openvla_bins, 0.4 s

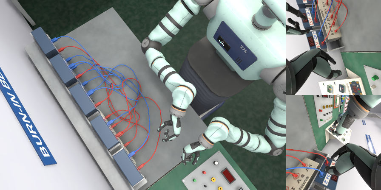R 79 165 877, -72 49 50, 44 87 -23, 18, tips 13 18 104, 13 60 106, 5 36 62. L 198 288 901, 1 92 39, 100 -1 1, 13, tips 13 -21 105, 13 -58 105, 5 -37 63. Base. Camera 1094, 1 -26 -97

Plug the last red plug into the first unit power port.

done
